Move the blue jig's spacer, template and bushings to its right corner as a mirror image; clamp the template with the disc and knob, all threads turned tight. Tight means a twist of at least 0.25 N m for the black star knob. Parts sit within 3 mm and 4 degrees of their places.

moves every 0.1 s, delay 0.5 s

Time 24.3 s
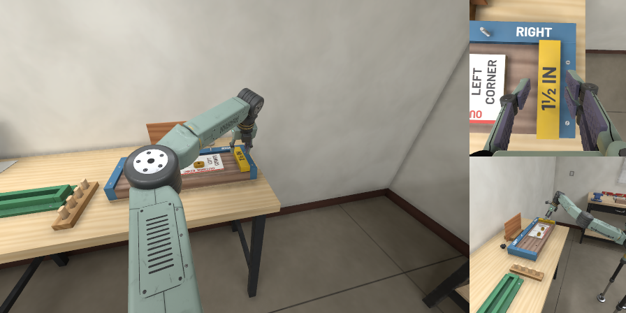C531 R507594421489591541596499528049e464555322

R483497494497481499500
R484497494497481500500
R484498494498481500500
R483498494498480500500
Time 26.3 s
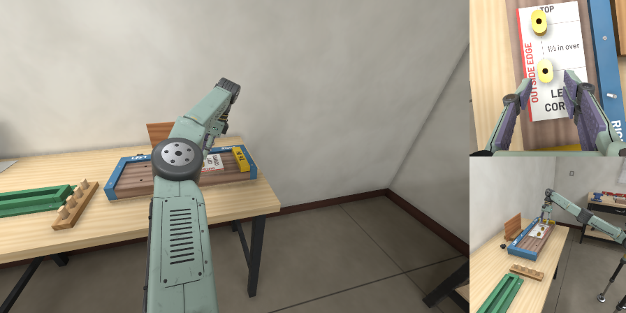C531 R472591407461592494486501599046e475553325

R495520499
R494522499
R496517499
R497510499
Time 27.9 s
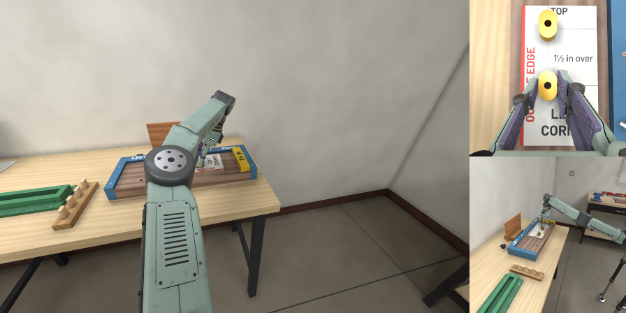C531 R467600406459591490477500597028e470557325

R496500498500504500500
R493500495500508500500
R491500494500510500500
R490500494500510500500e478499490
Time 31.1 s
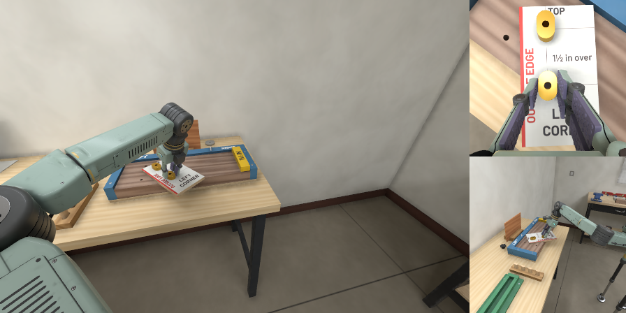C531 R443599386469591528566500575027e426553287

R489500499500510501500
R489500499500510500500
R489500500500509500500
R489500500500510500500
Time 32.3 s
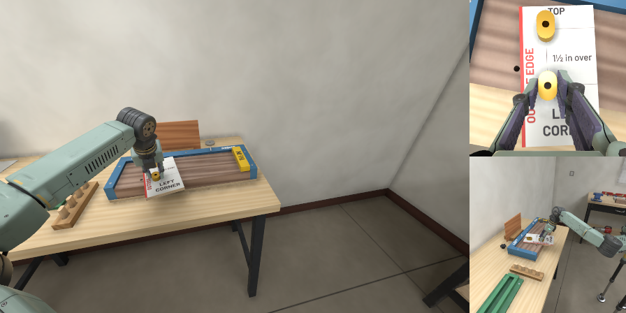C531 R430599384484591539592499539027e417560274

R493500502500506500500
hold
hold
hold
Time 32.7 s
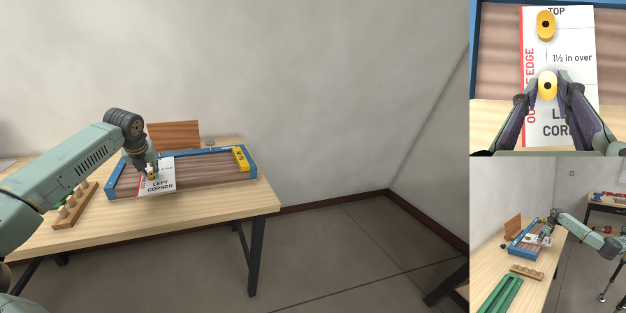C531 R425599385490591540597500526027e416562273

R500494500
R500487500
R500482500
R502481502
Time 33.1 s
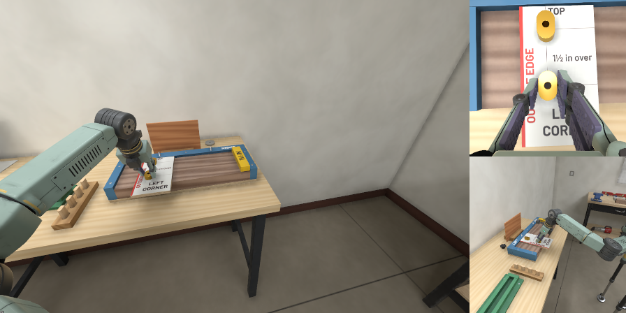C531 R423599386493591541598499518027e415564273

R512485513500499500500
R523490525
R530495533500499501500
R532497535501498501500
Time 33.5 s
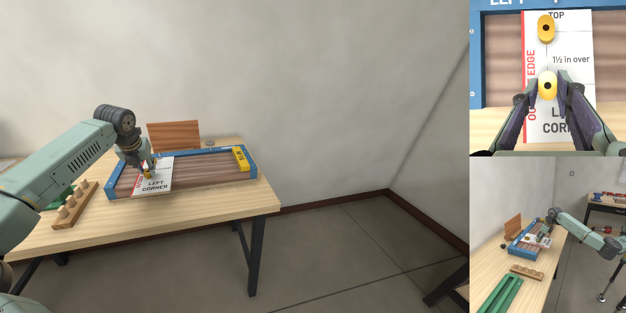C531 R423596386492591541598500519027e416563274

R532499535501498500500
R532502535
R531506534501499500500
R529509532
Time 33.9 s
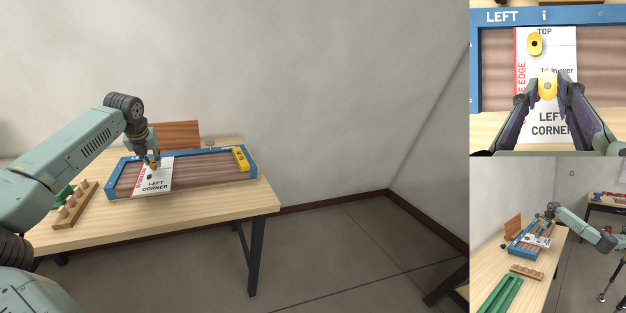C531 R429591393492591541598500519027e419559280

R522516524
R511521513500499500500
R503518504
R501509501
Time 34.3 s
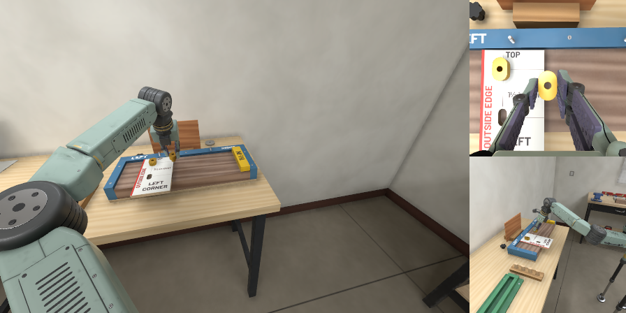C531 R442591408491591540598500521027e429557296

hold
R500501499
hold
hold
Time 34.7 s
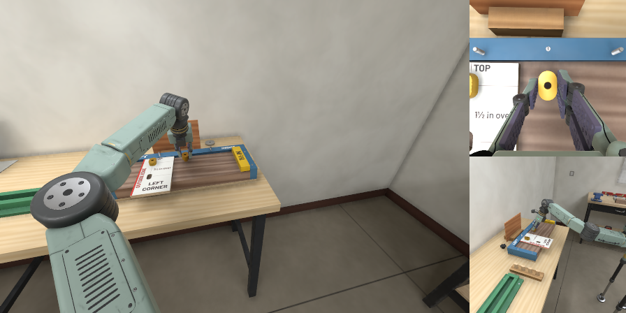C531 R450598417490591540597500523027e437560305

R500500500500500500518
hold
hold
hold
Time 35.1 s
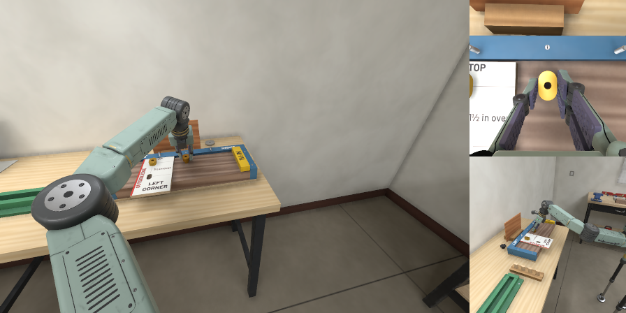C531 R450600417491591541597500523027e437561305

hold
hold
hold
hold
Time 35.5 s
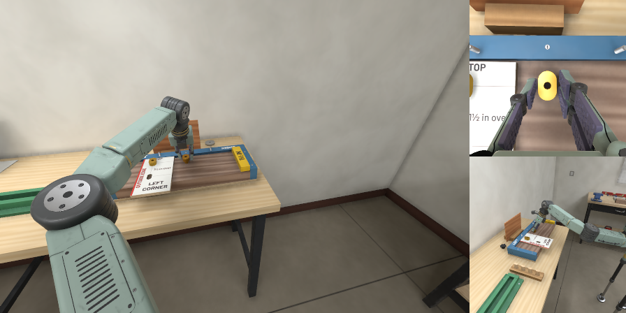C531 R450600417491591541597500523036e436561305

R500489500
R497480499
R484478495
R469485491501500500500
R459490487
R458493486501501500500
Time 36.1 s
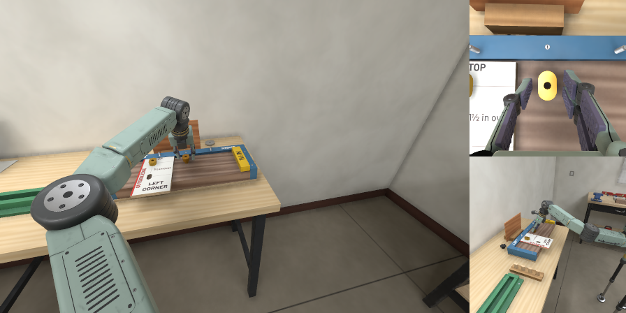C531 R450600417491591541597500523045e436561305

R457495486
R458498486
R464501488
R474502491501500501500
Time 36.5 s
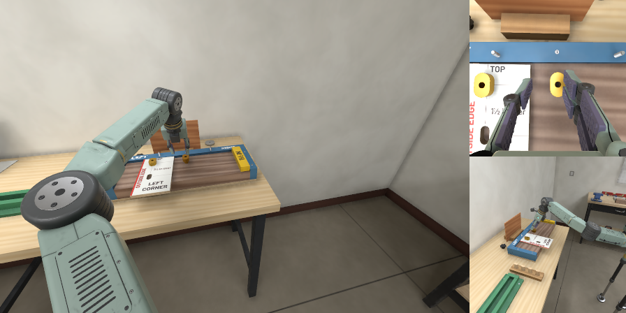C531 R445593415490591541597500523045e435558303

R487501496
R496500499
hold
hold
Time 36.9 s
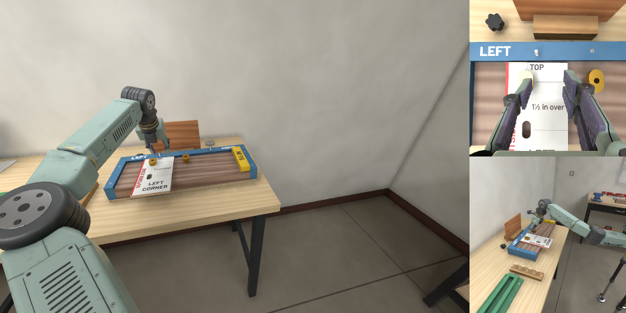C531 R428590409491590542598499522045e429559296

R499510503
R498520505499501500500
R498522506
R498517504
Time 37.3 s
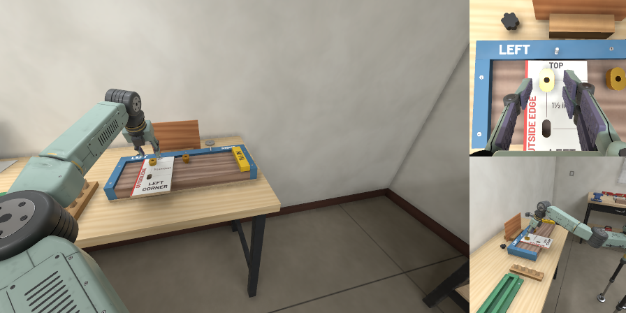C531 R418590406490590543598500522045e427559293

R500509502
R500504501
hold
hold
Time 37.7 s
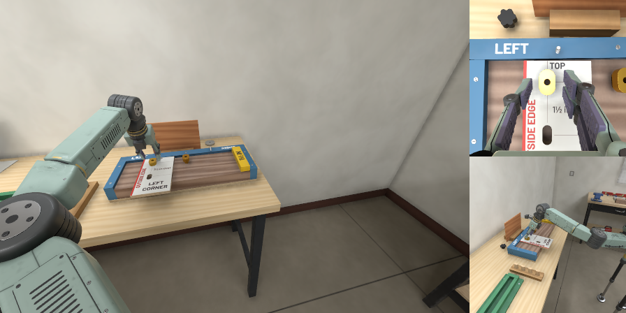C531 R418596408491590542598500521045e427561294

R500500500500500500460
R500500500500500500460
R500500500500500500460
R500500500500500500460
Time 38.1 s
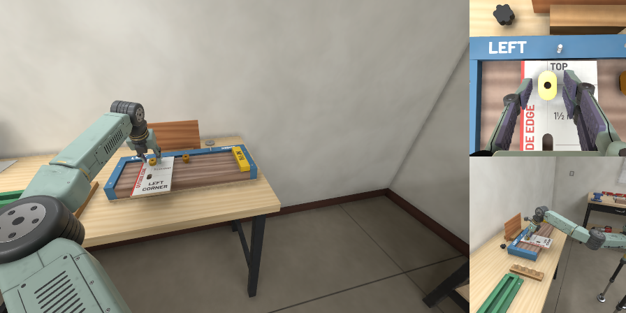C531 R417599409491590542598500521045e426564294

R500500500500500500465
hold
hold
hold
hold
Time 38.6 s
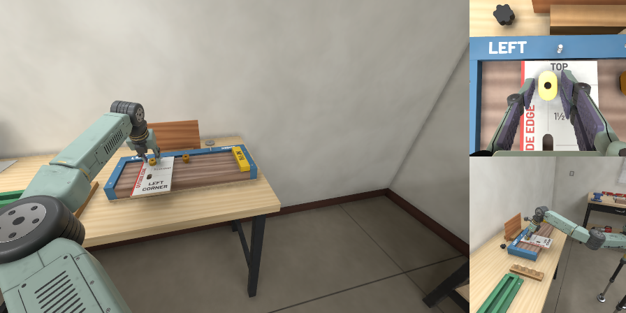C531 R417599409491590542598500521034e426564294

hold
R500494500
R500487500
R501482500
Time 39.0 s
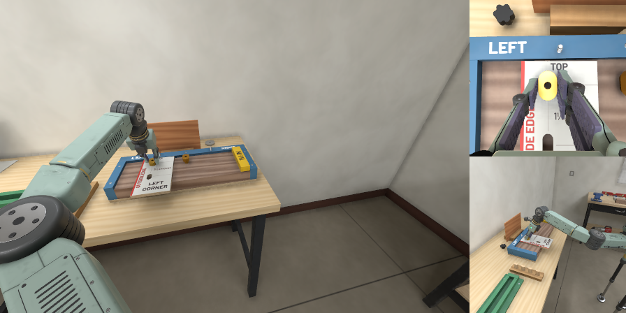C531 R417599409491590542598500521028e426564294

R504481499
R520484493
R538490486500499500500e493495487
R549495482
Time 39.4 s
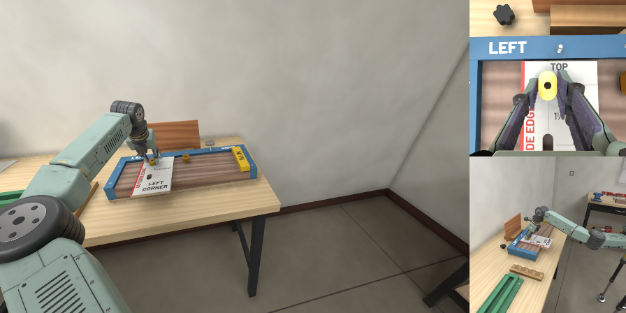C531 R417599409491590542598500521027e427563294

R553499481
R554504480
R551509481
R540517486500499499500
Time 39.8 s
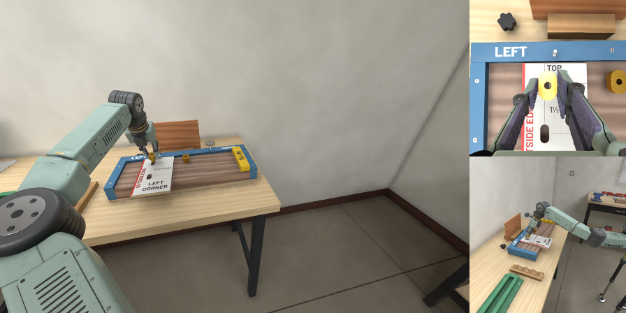C531 R421592407491590542598500521027e428560294

R524523492
R512520496
R504511499
hold
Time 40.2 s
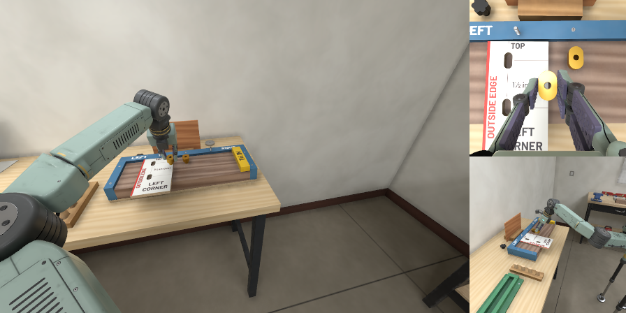C531 R443591400490590543597501522027e425557289

hold
R499501500500500500518
hold
hold
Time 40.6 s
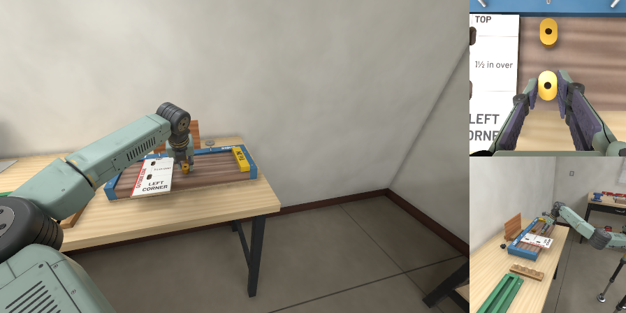C531 R455599396490590543597500523027e424559288

hold
hold
hold
hold
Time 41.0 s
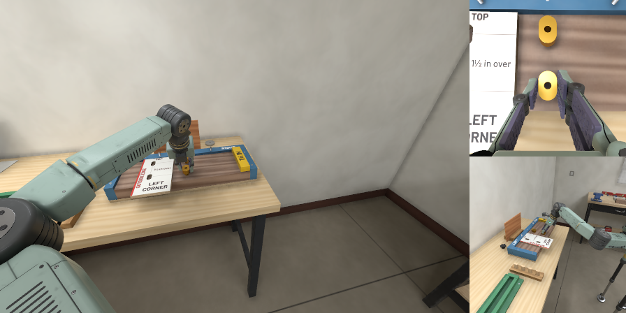C531 R455600396490590543597500523028e424559288

hold
R500489500
R500477500
R501471499
R501472500
R500473500
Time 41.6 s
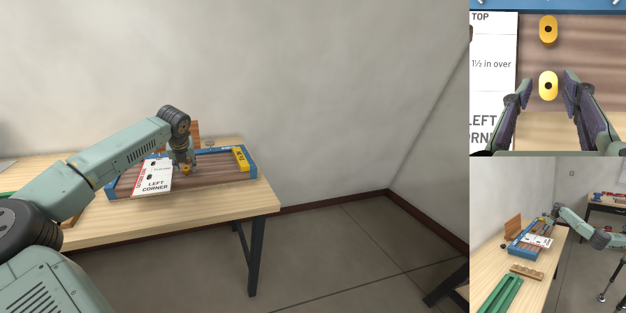C531 R455600396490590543597500523045e424559288

R500477500
R500486500
hold
hold
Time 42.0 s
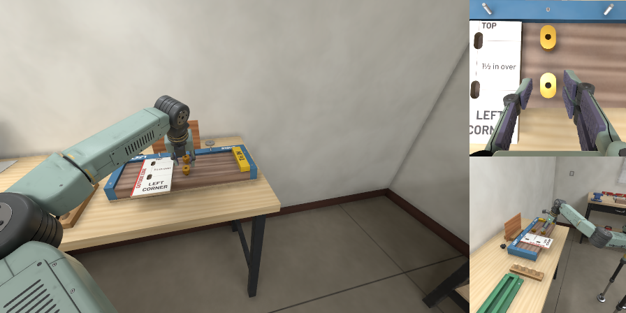C531 R455592396490590543597500523045e425556288

hold
hold
hold
R502501500500501499500
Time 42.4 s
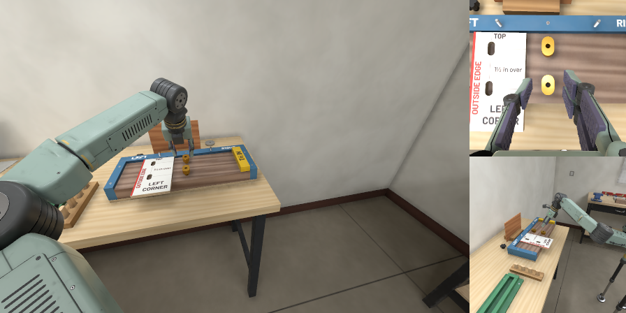C531 R455583395490590543597500523045e427552289

R505503500501503497500e497501496
R508505500503504495500e494501491
R512507499504505493500e492502488
R516508498505506490500e491502486
R519508497506507487500e489502482
R521507495507507485500e488503479
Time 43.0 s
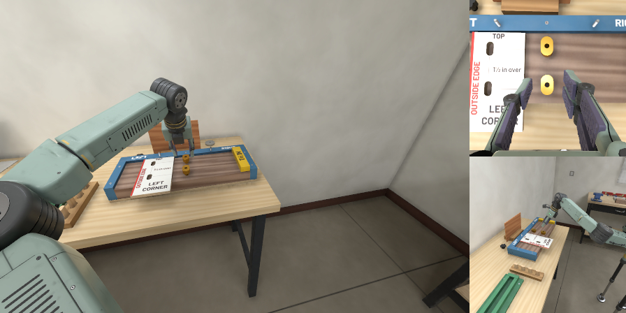C531 R456583396492590543598499522045e427552289

R524505493509506482500e487504476
R525502491510505480500e486505472
R524498488511504478500e486505470
R522493487511502476500e487505468
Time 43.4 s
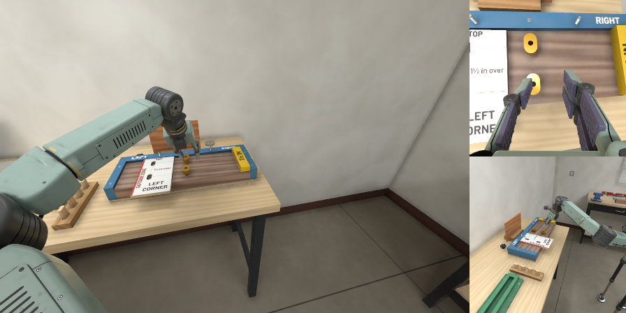C531 R461586395506587549598486514045e424552284

R518489486512499474500e488505465
R512485486513496474500e489506464
R504482485513493474500e490506462
R495480485512489474500e492507462
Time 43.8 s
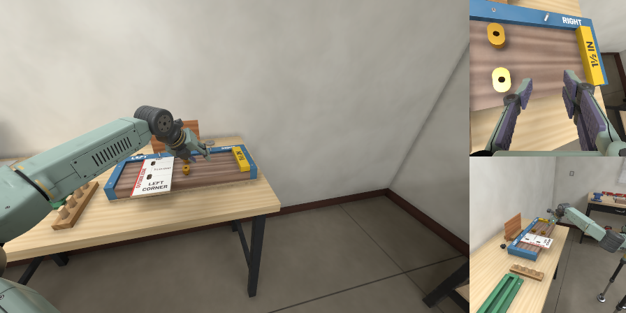C531 R471588392531575559592460502045e419553274

R486480486511486474500e494508462
R477482485511483475500e496508462
R468486484510481477500e498507463
R463490483508479479500e499507464
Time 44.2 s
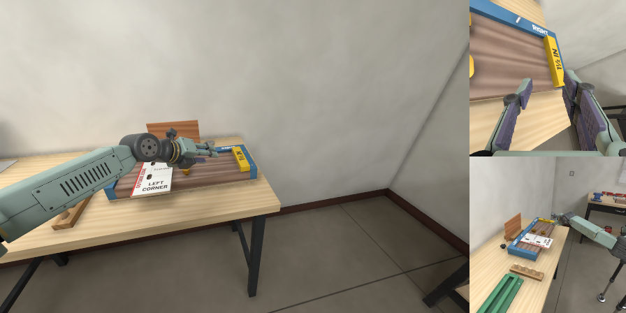C531 R478583386552547572571430495045e414555260

R458496481506477480500
R456502479504477483500
R457505478503478486500e504503471
R459508477501479488500e504504473
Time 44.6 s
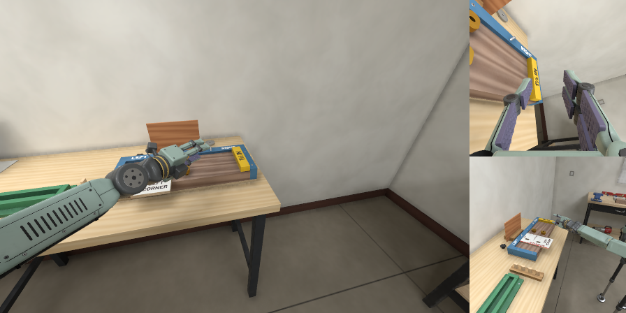C531 R471575380545515588542410494045e412556243

R464511477500481489500
R470512478500483491500
R474511480499485493500
R480509484499489495500
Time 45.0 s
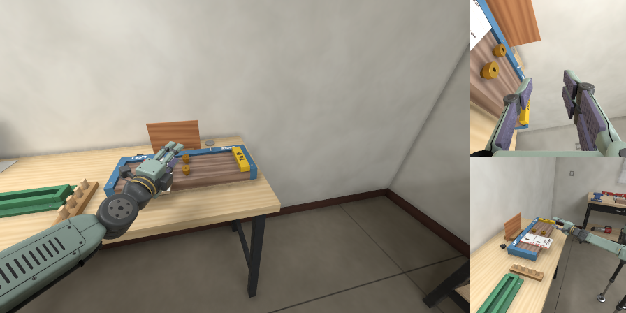C531 R456573372519500598520402496045e413559228

R488506489499493497500e502502493
R494504494499496499500
hold
hold
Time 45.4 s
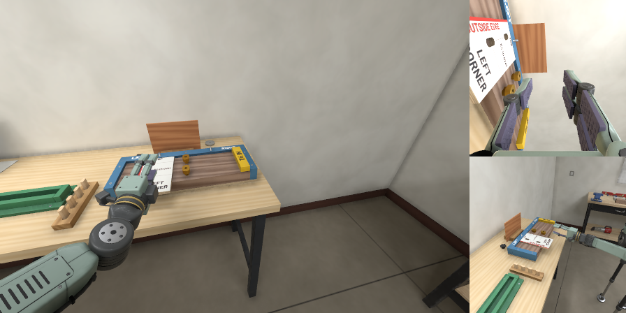C531 R439579361488498599504400499045e415560218

R500515501500500500494
R500532500
R500543501501500499500e490544505
R500547501
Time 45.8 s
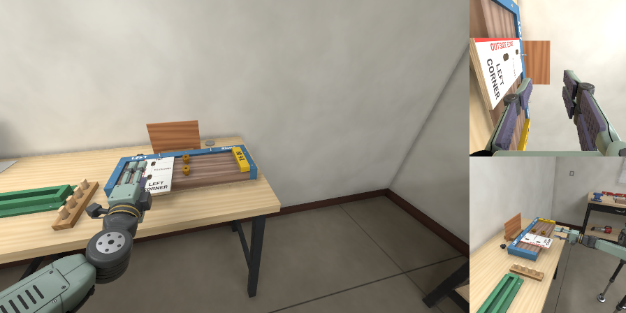C531 R434581357479500598500400500045e416561214

R500541500
R500532500
R500517500
hold
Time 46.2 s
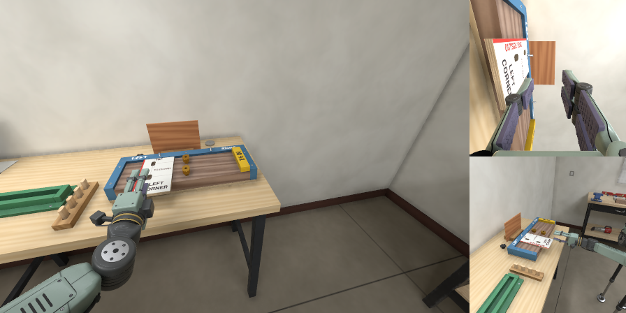C531 R434590357478500598500400500039e414567215

R500500500
hold
R500501502
R498505509
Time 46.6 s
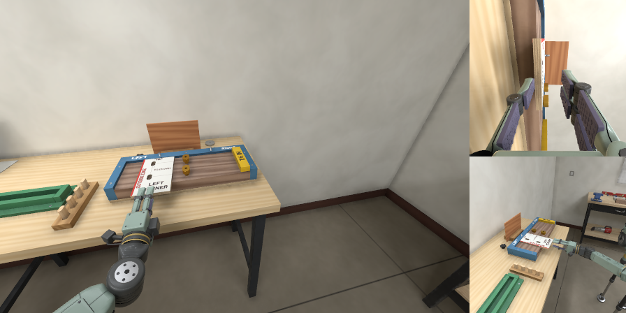C531 R434605357478499598500400499039e412585216

R496508518e495503521
R494507528e493502530
R494502532e493501531
R495500525
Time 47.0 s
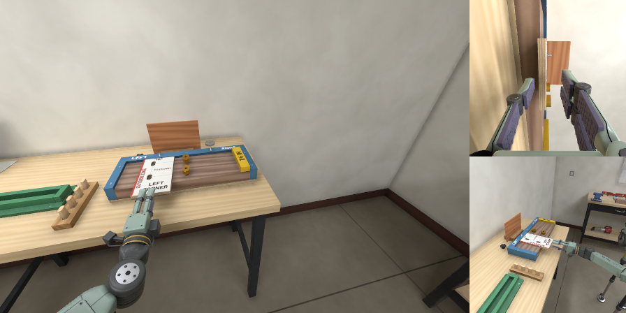C531 R434606357478500598500400499039e412586216

R497499514
hold
R500500501
hold
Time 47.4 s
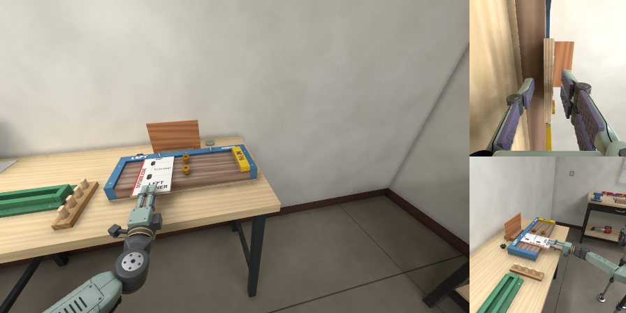C531 R432608366479500598500400499039e410587224

R500500500500500500460
R500500500
hold
hold
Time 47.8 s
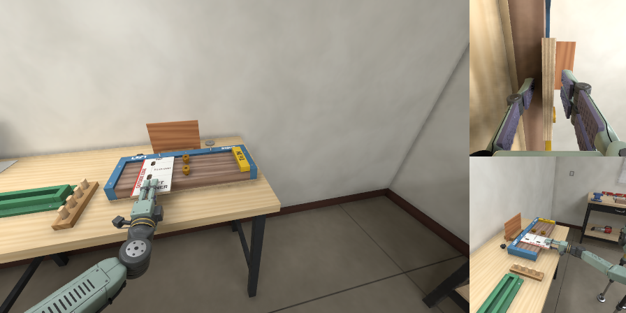C531 R431608371478500598500400500039e409588231

hold
hold
hold
hold
hold
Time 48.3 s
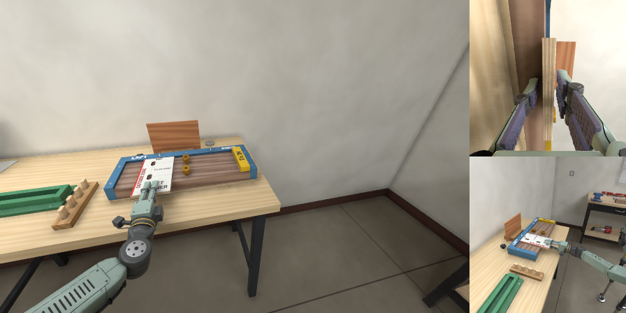C531 R431608371479500598500400500022e409588231

hold
hold
hold
R500494499
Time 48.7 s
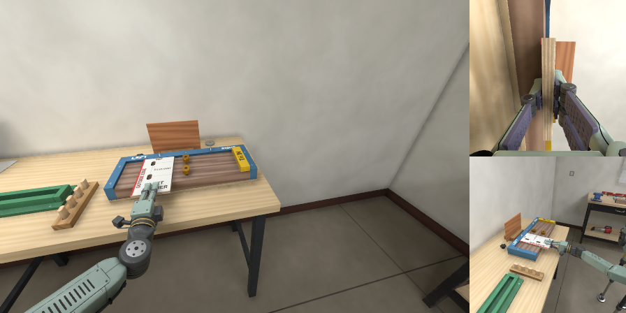C531 R431608371478500598500400499012e409588231

R501485498499500501500
R505470498498500508500
R509459499498500516500
R516456502497500519500e507439513
R520460504497500522500e511441517
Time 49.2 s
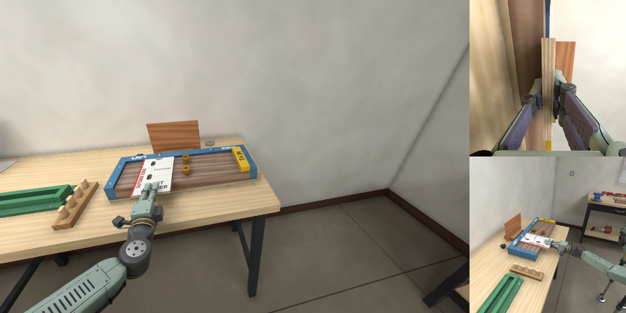C531 R431608371479500598500400499011e409588231

R515473503494500535500e509463512
R506489501491500548500e503489504
R499499500490500553500e499502500
R499500500489500555500e499503500
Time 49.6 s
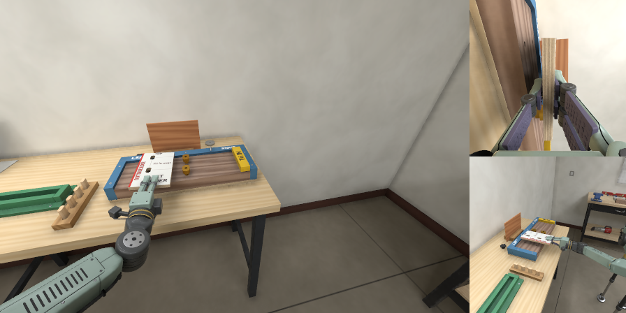C531 R432600371478501598507400503011e409573232

R500500500489500555500e500502500
R500499500489500554500e500501500
R500500500489500555500e499501500
R502499500489500554500e500502503
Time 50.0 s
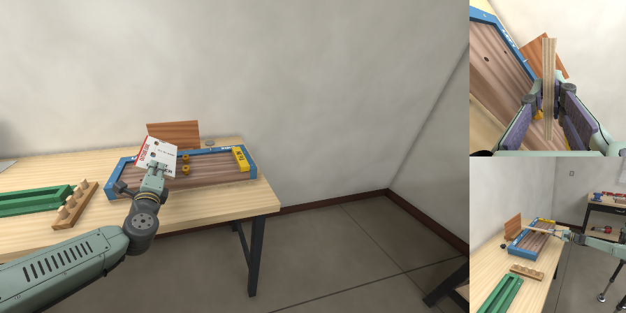C531 R438586372478501598557419513011e413556236

R513500503492500540500e498505510
R526500506495500527500e497507521
R533500508497500520500e498504529
R533500508497500519500e500502531
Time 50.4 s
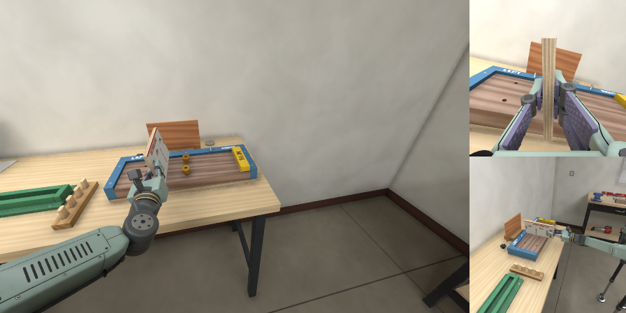C531 R438586372478500598597487522011e413555236

R532500508497500519500e501505532
R532500508497500518500e501508533
R533501508496500518500e503505534
R533502508496500519500e505505536
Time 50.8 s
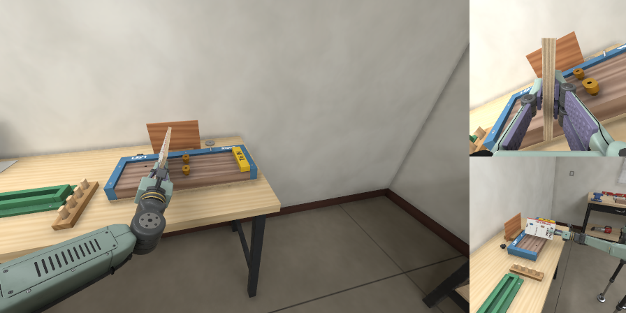C531 R444586373478500598586547519011e412556241

R532503508497500519500e510499538
R531505508497500518500e510501537
R530507507497500518500e512504537
R531509507496500518500e516500538
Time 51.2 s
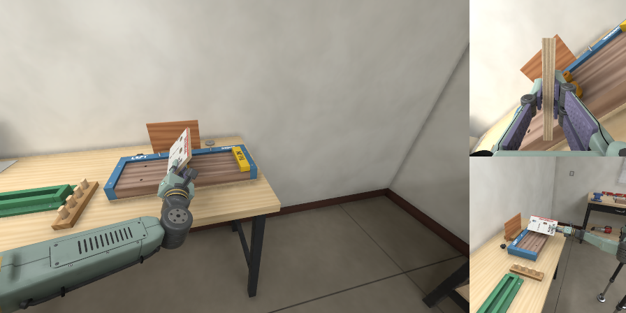C531 R457587377478500597570570516011e413558254

R531510508496500519500e521493539
R531511508496500519500
R529512507497500518500
R528513507497500518500
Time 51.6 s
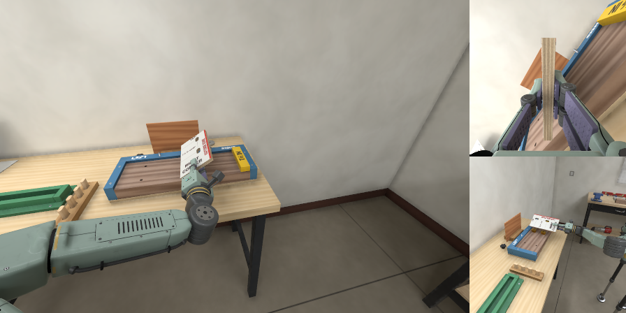C531 R471588380477500597548587511011e416558270

R522516505497500514500
R515518503498500509500
R508513502499500505500
hold
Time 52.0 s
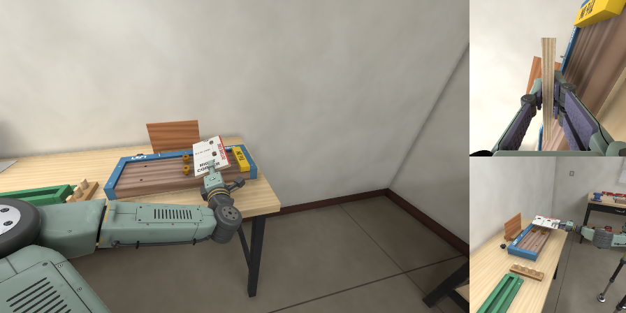C531 R484593383477500597522597505011e424556287

hold
hold
hold
R500508500
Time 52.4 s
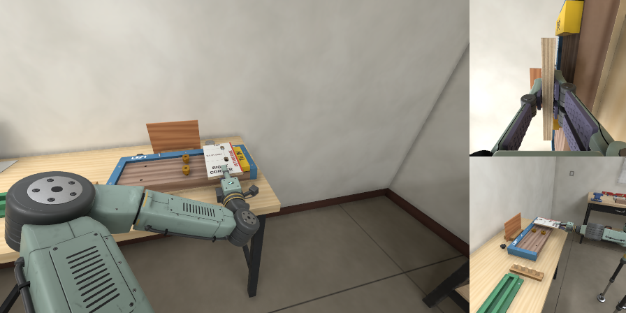C531 R494600386477500597502600501011e434556300

R499516500
R499517501
R500511501
R502506501
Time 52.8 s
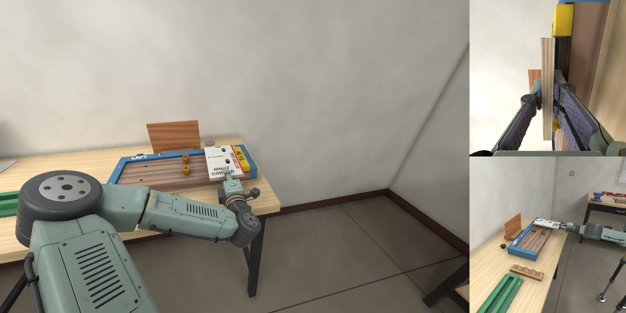C531 R494601386477500597500600500011e434556301

R503503503501501500500
R502500505
R501499505
R501499503
